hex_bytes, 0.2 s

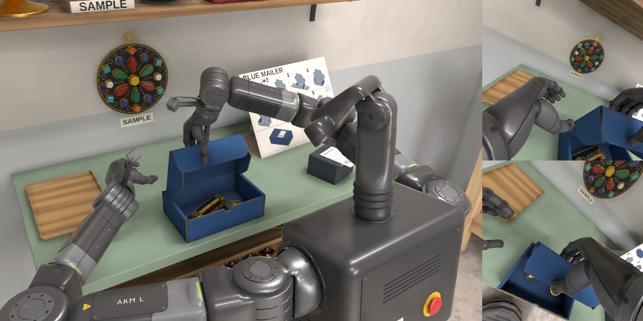R -95 579 1005, 11 98 -18, -52 21 83, 50, tips 14 14 124, 21 78 125, 4 79 125, -12 75 121, -27 76 109. L -227 590 933, 46 42 78, 82 13 -56, 52, tips 15 -13 124, 21 -80 125, 4 -79 126, -12 -80 121, -28 -82 110. Base. Camera 1569, 2 51 86, 100 -4 0

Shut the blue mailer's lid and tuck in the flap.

7FF7C98407857F5838A4580A8358018007EE8008007F18008008008008008008007547D565A94B6FB7227A2800800800800800800800800800800800800800800800800800800
